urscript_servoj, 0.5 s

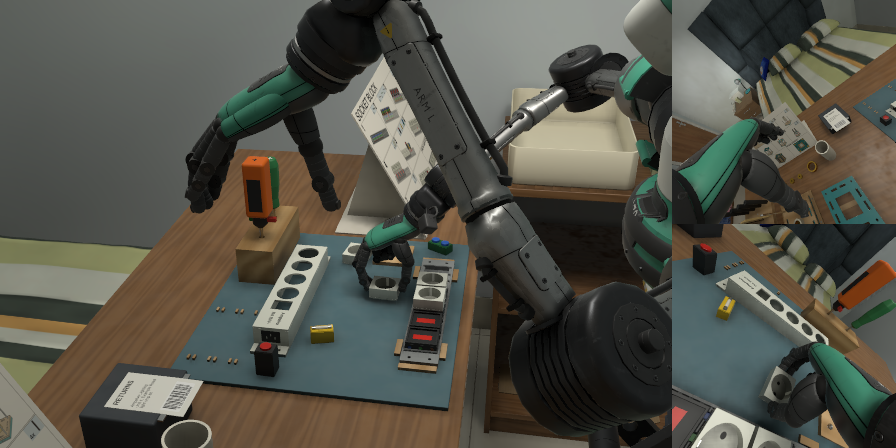R joints 74 69 -97 116 33 -52 72, 473 -253 36, 1 0 -100, 100 -4 1, 44, tips 16 16 124, 24 75 125, 6 75 125, -10 41 57, -22 40 53. L joints 94 57 -44 98 72 -105 31, 497 299 462, 0 -1 -100, -100 0 0, 96, tips 15 12 123, 21 -106 124, 4 -106 125, -13 -107 122, -28 -104 102. Torso joints 298. Base. Camera 287 948 775, 20 -87 -45, -98 -20 -3
servoj([1.2892, 1.2072, -1.6944, 2.0315, 0.5826, -0.9160, 1.2634]) # right
rq_move(138) # right
set_thumb([0.016, 0.016, 0.124]) # right
set_index([0.024, 0.075, 0.125]) # right
set_middle([0.006, 0.075, 0.125]) # right
set_ring([-0.010, 0.041, 0.057]) # right
set_little([-0.022, 0.040, 0.053]) # right
servoj([1.6368, 0.9862, -0.7609, 1.7095, 1.2542, -1.8391, 0.5407]) # left
rq_move(0) # left
set_thumb([0.015, 0.012, 0.123]) # left
set_index([0.021, -0.106, 0.124]) # left
set_middle([0.004, -0.106, 0.125]) # left
set_ring([-0.013, -0.107, 0.122]) # left
set_little([-0.028, -0.104, 0.102]) # left
set_torso([0.298])
set_base([0.000, 0.000, 0.0000])

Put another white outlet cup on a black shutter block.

servoj([1.3993, 1.2351, -1.6767, 2.2721, 0.6486, -1.1239, 1.3018]) # right
rq_move(177) # right
set_thumb([0.017, 0.045, 0.117]) # right
set_index([0.023, 0.060, 0.122]) # right
set_middle([0.006, 0.059, 0.120]) # right
set_ring([-0.010, 0.042, 0.056]) # right
set_little([-0.022, 0.041, 0.051]) # right
servoj([1.6359, 0.9868, -0.7609, 1.7099, 1.2544, -1.8385, 0.5407]) # left
